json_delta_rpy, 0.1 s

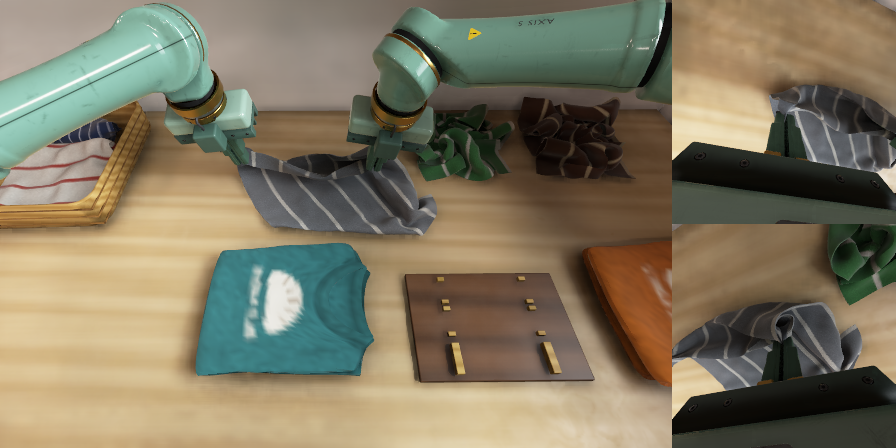R 598 -64 850, 23 10 -97, -9 -99 -13, 2. L 603 159 860, 25 -12 -96, 0 -99 12, 2. Base. Head 0 54. Camera 196 0 1236, 58 0 -81, 0 -100 0

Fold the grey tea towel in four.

{"right": {"position": {"x": -11.1, "y": -2.6, "z": -6.0}, "rotation": {"roll": -0.8, "pitch": 2.0, "yaw": 0.2}, "grip": 0.00}, "left": {"position": {"x": -8.8, "y": -4.7, "z": -2.5}, "rotation": {"roll": 0.3, "pitch": 1.3, "yaw": -0.2}, "grip": 0.05}}
